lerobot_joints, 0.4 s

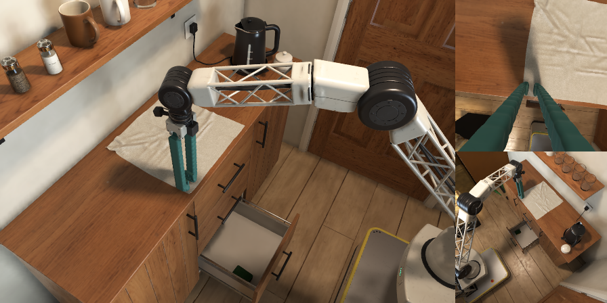R joints -20 40 63 0 77 20, 1000 349 772, 0 0 -100, 0 -100 0, 18. Torso joints 225. Camera 513 942 1822, 31 -57 -76, -86 -51 3
{"j1.pos": -20.4, "j2.pos": 40.0, "j3.pos": 63.1, "j4.pos": 0.0, "j5.pos": 76.7, "j6.pos": 20.1, "grip.pos": 9, "t1.pos": 224.9}

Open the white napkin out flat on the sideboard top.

{"j1.pos": -20.3, "j2.pos": 39.8, "j3.pos": 61.4, "j4.pos": 0.0, "j5.pos": 78.6, "j6.pos": 20.1, "grip.pos": 31, "t1.pos": 224.9}
